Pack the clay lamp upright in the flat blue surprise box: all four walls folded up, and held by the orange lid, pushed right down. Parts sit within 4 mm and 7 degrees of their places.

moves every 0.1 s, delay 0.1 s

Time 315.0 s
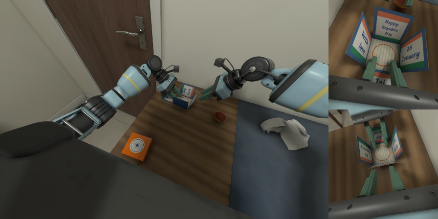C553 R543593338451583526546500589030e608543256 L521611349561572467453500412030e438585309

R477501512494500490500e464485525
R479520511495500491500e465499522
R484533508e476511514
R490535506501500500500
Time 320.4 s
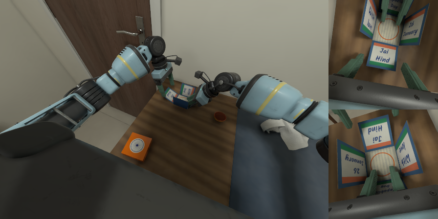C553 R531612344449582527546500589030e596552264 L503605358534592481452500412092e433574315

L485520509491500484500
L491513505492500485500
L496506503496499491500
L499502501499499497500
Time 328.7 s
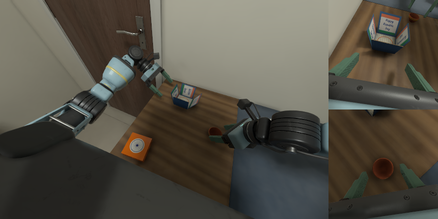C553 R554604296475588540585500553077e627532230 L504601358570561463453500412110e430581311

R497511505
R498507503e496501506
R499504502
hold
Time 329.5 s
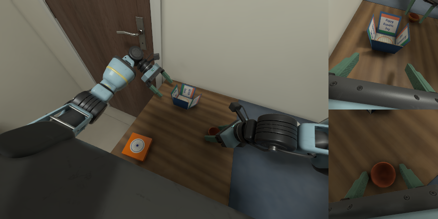C553 R553611299475588540585500553067e625536234 L504601358570561463453500412110e430581311

hold
R500499500
R500496500500500500495
R500493500
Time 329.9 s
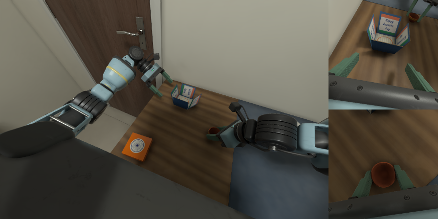C553 R553610299475588540585500553053e625536234 L504601358570561463453500412110e430581311

R500488500
R500486499
R500490500
hold
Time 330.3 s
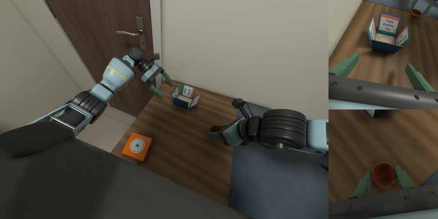C553 R553605299475588540585500553052e626533233 L504601358570561463453500412110e430581311

hold
hold
R496490507500496500500
R491480516500493500500
R486477525500491500500
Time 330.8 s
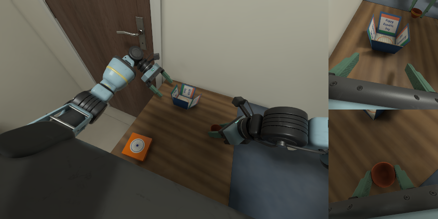C553 R552603300474588539583500555052e625532234 L504601358570561463453500412110e430581311

R483478532500489500500e481487524
R480481538500488500500
R478482542500487500500
R478486543501487500500
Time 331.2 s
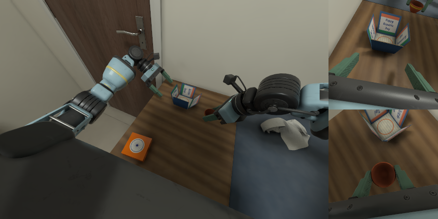C553 R545593314468588534573500568052e617526244 L504601358570561463453500412110e430581311

R478489543501487500500
R477491543501488500500
R478494542501488500500
R483500535501490500500
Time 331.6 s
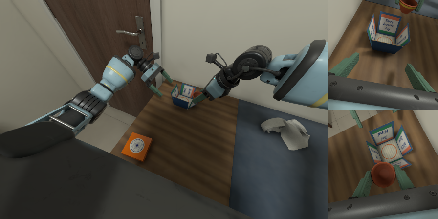C553 R535588333462588527559500581052e604530258 L504600358570561463453500412110e430580311

R488505526500492500500
R494504514 L500500500
R499502504501499500500
R501499500
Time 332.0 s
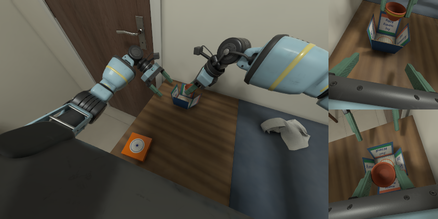C553 R529589344459588522548501588052e592535266 L504600358570561463453500412110e430580311

hold
R499502501
R496510504
R493520506
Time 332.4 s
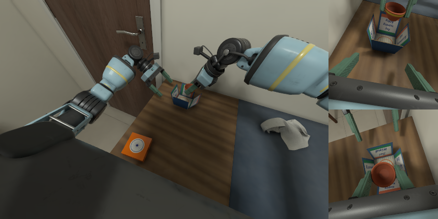C553 R529589344459588523548500588052e592535266 L504600358570561463453500412110e430580311

R492526506500499500500
R493528505
R496526503500499500500
R498522501
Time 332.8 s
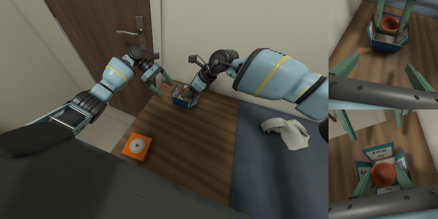C553 R526599347459588522547500588052e587541269 L504600358570561463453500412110e430580311

R499517501
R499514501
R500507500
hold
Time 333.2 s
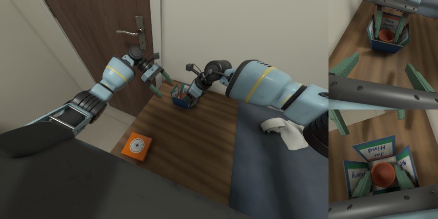C553 R526608347458588522547500588052e586546269 L504600358570561463453500412110e430580311

hold
hold
R499502500
R499504500
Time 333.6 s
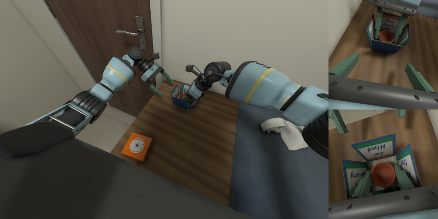C553 R526608347458588522547500588052e586546269 L504600358570561463453500412110e430581311

R499504500
R500502500
hold
R500500500500500500510
R500500500500500500505
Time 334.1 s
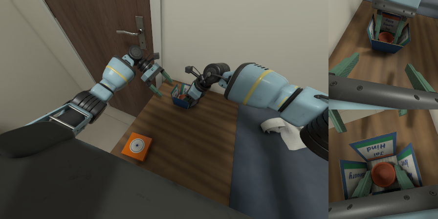C553 R525610347458588522547500588052e585547269 L504600358570561463453500412110e430581311

hold
hold
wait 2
R500499500
R500494499e501493500
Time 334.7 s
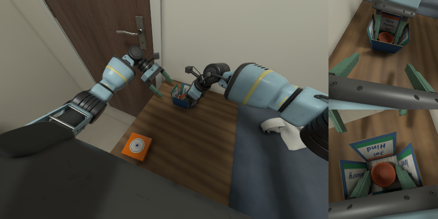C553 R525609347458588522547500588057e585547269 L504600358570561463453500412110e430581311

R501488499
R502480499
R504474498
R506469497
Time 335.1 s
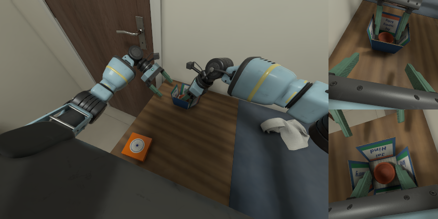C553 R526601347458588522547500588057e587542269 L504601358570561463453500412110e430581311

R509466496
R509468495
R509474495
R505485497
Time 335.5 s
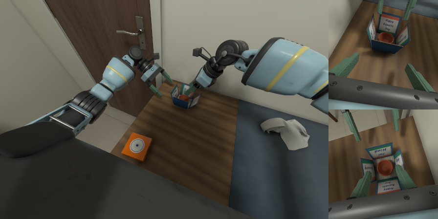C553 R530589345458588522547500588057e591536267 L504601358570561463453500412110e430581311

hold
hold
hold
hold
L507508496499500499500
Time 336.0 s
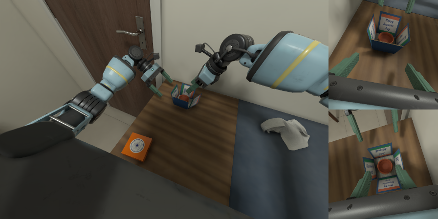C553 R530587344458588522547500588057e592534266 L504601358570561463453500412110e430581311

L514516492498500497500
L519519490497500495500
R503500499500499500490 L521517489497500495500
R517499492501499503500 L522512488499500497500
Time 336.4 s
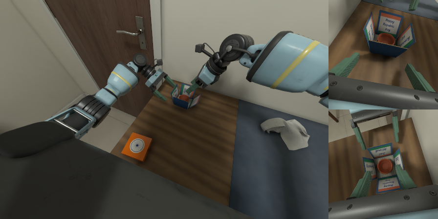C553 R531587344458588522547500588057e592534266 L510607354573556461453500412110e432584309

R531500484503500506473 L520508489
R538507481504500507500e542508471 L518504491
R533516483504500507500e535515473 L514502492
R522525489503500507500e525522478 L508501495
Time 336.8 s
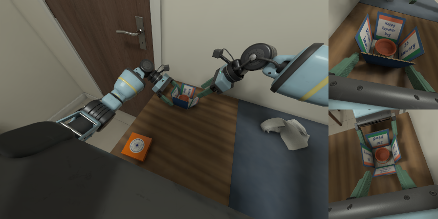C553 R543589338451583526546500589057e605536258 L519610350574555460453500412110e436588307

R512530495503500506500 L504501498500500499478
R500527501503500505500
R492518505502500504500
R486507507
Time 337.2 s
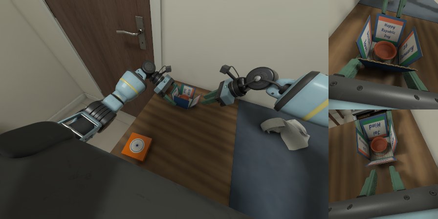C553 R547600336444578529546500589030e612546252 L520610349574554460453500412088e437589307

R484497508500500501500
R484494508
R486495507
R488497506
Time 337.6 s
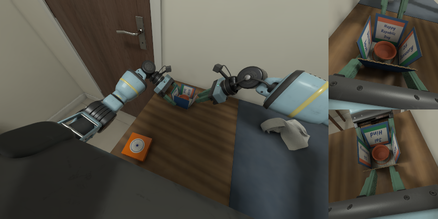C553 R540600340443577530546500589030e608548255 L520610349574554460453501412088e437589307

R491499505
R493500504
R495500503
R497500501
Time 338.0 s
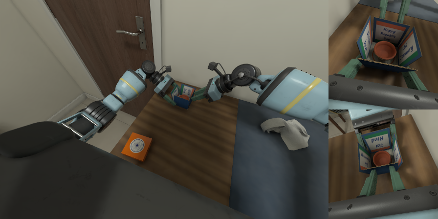C553 R537599342443577530546500589030e604547258 L520610349574554460453501412088e437589307

hold
R500500500
L500500500500500500490
hold
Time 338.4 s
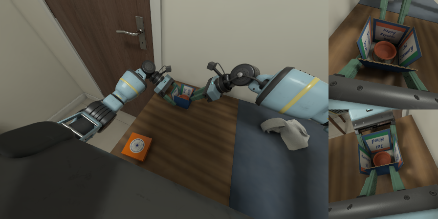C553 R536599342443577530546500589030e604547259 L520610349574554460453501412087e437589307

hold
hold
R501500500
R506499497 L500500500500500500496
R511496492
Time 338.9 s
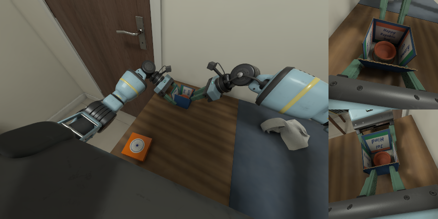C553 R536599342443577530546500589030e604547259 L520610349574554460453501412081e437589306

R506491484
R496487476500499500500
R482488470500497500500
R471492466500497500514e506486495
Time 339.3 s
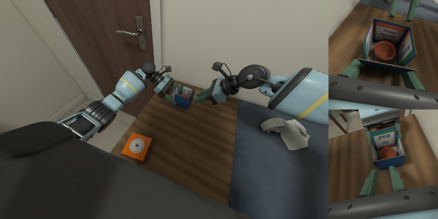C553 R537595333443576529545500589030e609545254 L520610349574554460453501412081e437589307

R464495465500497500500e501484499
R462497465500497500527
R461499466499497500500
R461501466499497500524
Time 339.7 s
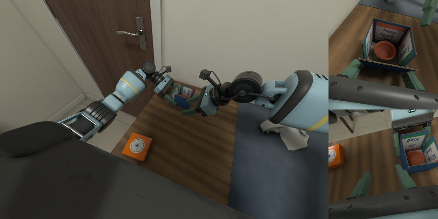C553 R521593318441576527541500591063e611539253 L520611349574554460453501412081e438589307

R460502466500497500500
R461502467500498500524
R461504467500498500500e482493514
R461506467500497500512e478497516
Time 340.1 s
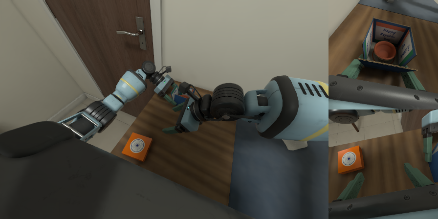C553 R501594302440577524538500593100e603535259 L520610349574554460453501412081e438589307

R462508467499497500500e477502516 Le497498502
R464508470499498500500e475507516
R469510474500498500500e477511514
R475511479500498501500e483514510
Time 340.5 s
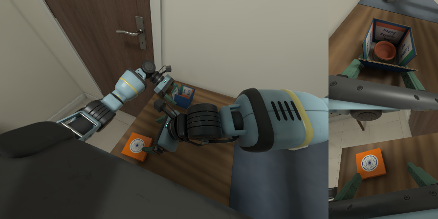C553 R487597290440577522534500594108e595536265 L520610349574554460453501412081e437588307

R482511484e487514507
R488510489500499500500
R494507494
hold
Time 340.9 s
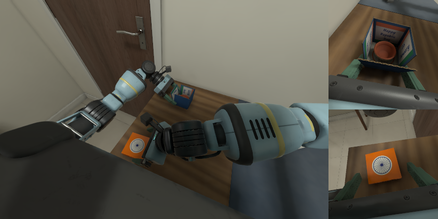C553 R480602283439577521532500595108e588542268 L520610349574554460453501412081e437588307

hold
hold
R495507502
R489515504
R488517504
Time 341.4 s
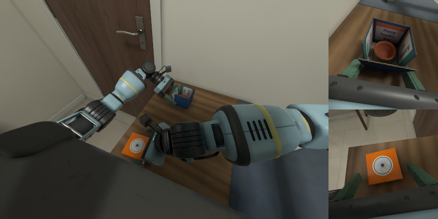C553 R479603284439577521532500595108e587543269 L520610349574554460453501412081e437588307

R490514504
R491511503
R493509502
R495506502e495501502
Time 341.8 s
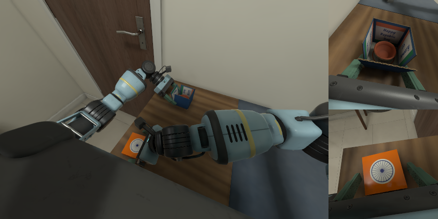C553 R474609285439577521532500595108e582549270 L520610349574554460453501412081e437588307

R497504501
hold
hold
R500500500500499500477
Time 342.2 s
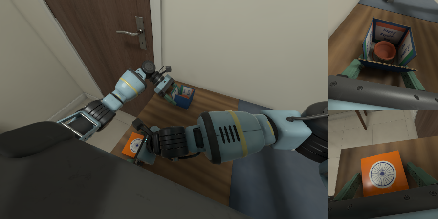C553 R473611286439577521532500595108e580550271 L520610349574554460453501412081e437588307

hold
R500500500500500500500
hold
R500499500500500500495
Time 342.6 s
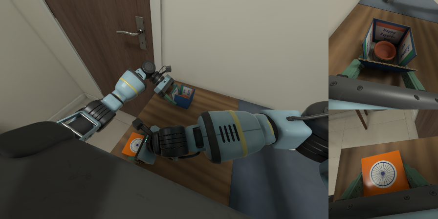C553 R473611286439577520532500595088e580549271 L520610349574554460453501412081e437588307

R500497500
R500493500
R500488500
R500485500
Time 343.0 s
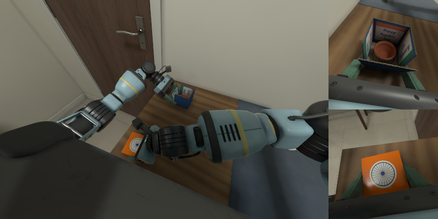C553 R473610286439577520532500595087e581548271 L520610349574554460453501412081e437588307

R500490500
hold
hold
R506491507500501499500
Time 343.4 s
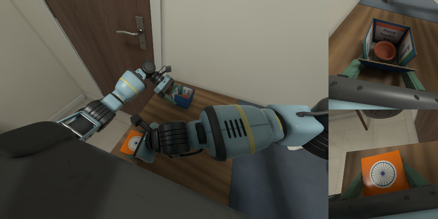C553 R473606286439577520532500595087e581546271 L520610349574554460453501412081e437588307

R513483514499502498500
R520480522499502497500e511472496
R525480528499502497500
R529482531498502496500
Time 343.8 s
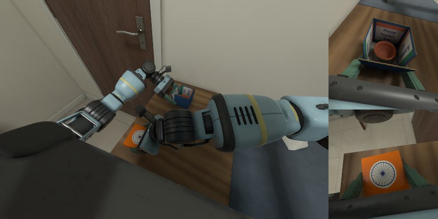C553 R479598293442579521534500594087e586535269 L520610349574554460453501412081e437588307

R532484533498502496500
R532487534499503496500
R532489535499503496500
R533491535498502496500
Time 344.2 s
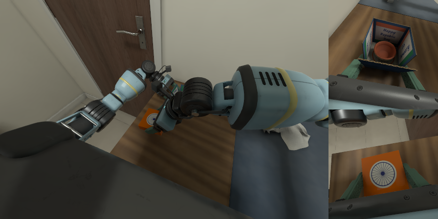C553 R491592306447582521537500593087e591532267 L520610349574554460453501412081e437588307

R533491535498502496500e505497497
R533492536499503496500e503497498
R532493536499503496500e500500500
R532495536498503496500e496500502
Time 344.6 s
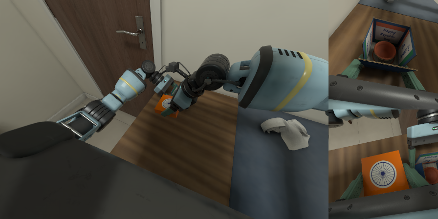C553 R506588321453586521540500591087e594531265 L520610349574554460453501412081e437588307

R531494537499503496500e494500503
R529495536499503496500
R525497535498502496500
R514497533499502497500
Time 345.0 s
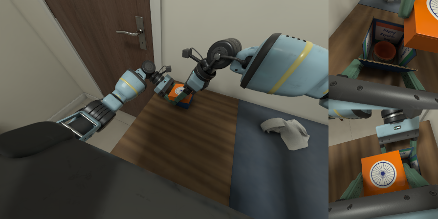C553 R522586339459589520545500589087e589533268 L520610349574554460453501412081e437588307

R503500526499502497500
R499501514
hold
R501500500
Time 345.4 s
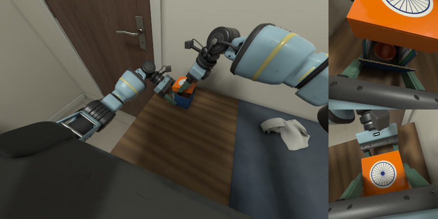C553 R524586348463591519546500589087e582533271 L520610349574554460453501412081e437588307

hold
R498500501
R490504505
R483508508
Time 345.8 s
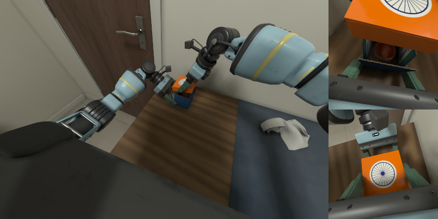C553 R523586348463591519546500589087e581533271 L520610349574554460453501412081e437588307

R487511506
R496512502
R501512500
R502510500
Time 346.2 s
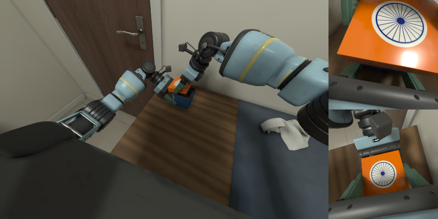C553 R519590351463591519546500589087e576536273 L520610349574554460453501412081e437588307

R504506498501500501500
R507502496501500502500
R509499496
R508499496
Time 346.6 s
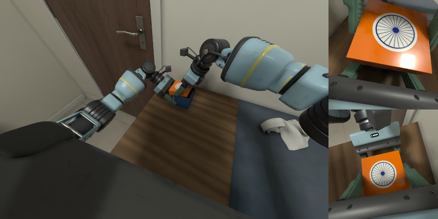C553 R521593350462590520546500589087e579538272 L520610349574554460453501412081e437588307

R508499496
R508499496500500501500
R506501497503500505500
R503505498505500509500
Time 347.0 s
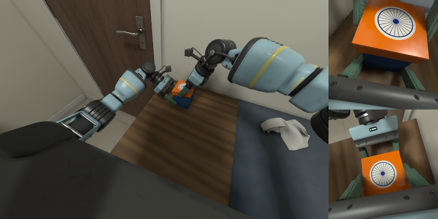C553 R524592348461590520546500589087e584538270 L520610349574554460453501412081e437588307

R502507499505500511500
R502506500505500511500
R501507500505500509500
R501508500504500506500
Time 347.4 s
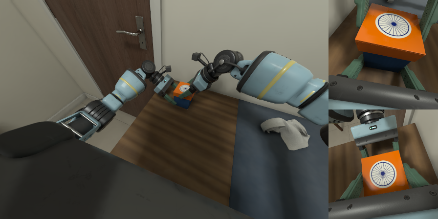C553 R525595348448581527546500589087e592544266 L520610349574554460453501412081e437588307

R501508500502500503500
R500506500
R500504500
R500502500500500500500
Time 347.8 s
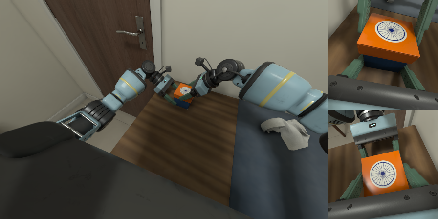C553 R525598347443577530546500589088e595549265 L520610349574554461453501412081e437588307

hold
hold
R500500500
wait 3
R500500500500500500518 L500500500500500500521
hold
hold
